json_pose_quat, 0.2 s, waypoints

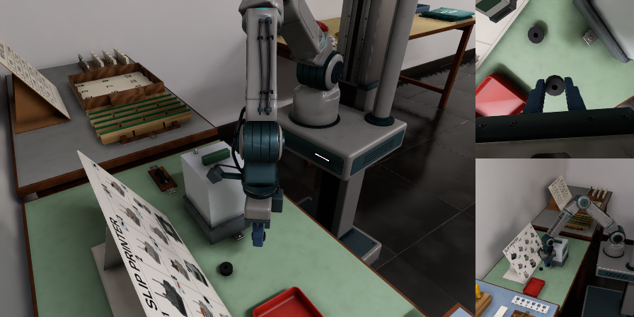R 523 251 96, 0 -1 -100, -72 -70 0, 29. Base. Camera 853 615 610, -51 -66 -55, -78 62 -2
{"arm": {"position": [0.523, 0.251, 0.096], "rotation": [0.002, 0.922, -0.388, 0.001], "gripper": 0.029}, "base": [0.000, 0.000, 0.000]}

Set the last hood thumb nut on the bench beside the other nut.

{"arm": {"position": [0.522, 0.272, 0.044], "rotation": [0.000, 0.901, -0.435, 0.005], "gripper": 0.000}}
